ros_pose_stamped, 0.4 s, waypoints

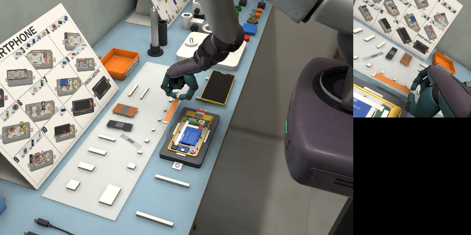R 446 -178 53, 2 13 -99, 100 -2 1, 1, tips 18 35 107, 18 57 108, 7 45 63, -10 43 56, -22 42 50. Camera 189 556 674, 25 -71 -66, -94 -34 1
pose: {position: {x: 0.4459, y: -0.1783, z: 0.0530}, orientation: {x: -0.714, y: -0.697, z: -0.051, w: 0.041}}
gripper: {position: 0.0012}
thumb: {thumb_x: 0.0177, thumb_y: 0.0349, thumb_z: 0.1067}
index: {index_x: 0.0183, index_y: 0.0572, index_z: 0.1084}
middle: {middle_x: 0.0067, middle_y: 0.0451, middle_z: 0.0625}
ring: {ring_x: -0.0104, ring_y: 0.0425, ring_z: 0.0556}
little: {little_x: -0.0220, little_y: 0.0418, little_z: 0.0505}

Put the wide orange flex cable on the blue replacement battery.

pose: {position: {x: 0.3795, y: -0.1382, z: 0.0304}, orientation: {x: -0.717, y: -0.693, z: -0.055, w: 0.048}}
gripper: {position: 0.0000}
thumb: {thumb_x: 0.0187, thumb_y: 0.0389, thumb_z: 0.1042}
index: {index_x: 0.0193, index_y: 0.0532, index_z: 0.1059}
middle: {middle_x: 0.0067, middle_y: 0.0443, middle_z: 0.0630}
ring: {ring_x: -0.0106, ring_y: 0.0428, ring_z: 0.0553}
little: {little_x: -0.0216, little_y: 0.0418, little_z: 0.0504}
